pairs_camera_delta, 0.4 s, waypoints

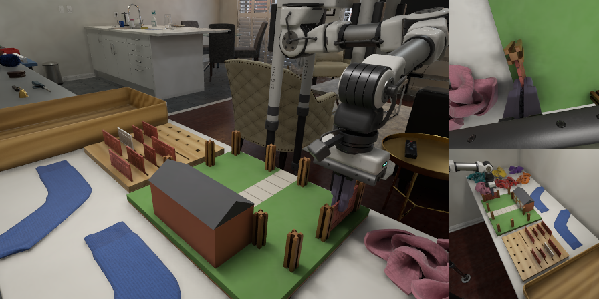R 219 102 544, 0 90 44, -68 -32 66, 3. Base. Camera 406, 0 -90 -43

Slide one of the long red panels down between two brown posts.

position x=+0 y=+1 z=+0 rotation rx=+0.0 ry=+0.0 rz=+0.0 grip=+20
